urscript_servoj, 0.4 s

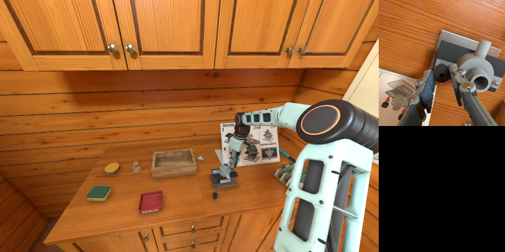R joints 37 38 41 90 -27 62 145, 560 -86 126, 0 0 -100, -71 70 0, 26. Torso joints 398. Base. Camera 11 140 662, 88 5 -48, 6 -100 0
servoj([0.6535, 0.6661, 0.7170, 1.5628, -0.4702, 1.0894, 2.5298])
rq_move(207)
set_torso([0.398])
set_base([0.000, 0.000, 0.0000])

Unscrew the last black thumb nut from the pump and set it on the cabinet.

servoj([0.6647, 0.6676, 0.7370, 1.5707, -0.4920, 1.0873, 2.4291])
rq_move(255)
set_base([0.000, 0.000, -0.0001])
